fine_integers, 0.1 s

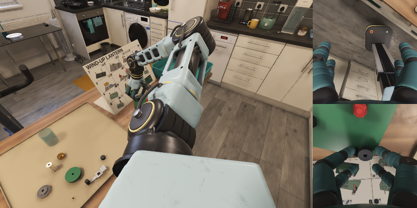R 244 -678 98, 13 -8 -99, 53 85 0, 32, tips 18 -24 131, 19 24 131, -19 22 130, -19 -22 130. L 329 227 344, 0 0 -100, 0 -100 0, 112, tips 19 66 131, 19 -66 131, -19 -66 131, -19 66 131. Base. Head -83 44. Camera 62 -83 624, 9 -71 -69, -99 -12 0
24407,-67765,9829,8192,28852,-577,3216,1824,-2411,13132,1857,2425,13094,-1857,2153,13033,-1857,-2155,13023,32853,22651,34442,-31416,-14,22,11170,1858,6611,13104,1857,-6607,13105,-1857,-6607,13105,-1857,6614,13101,0,0,0,-14496,7666

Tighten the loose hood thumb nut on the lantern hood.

24626,-67113,9833,-2038,29870,138,3183,1825,-2486,13089,1857,2463,13064,-1857,2350,13075,-1857,-2397,13076,32881,22639,34432,-31419,-14,7,11170,1858,6611,13104,1857,-6606,13105,-1857,-6607,13105,-1857,6614,13101,3,4,3,-14477,7665
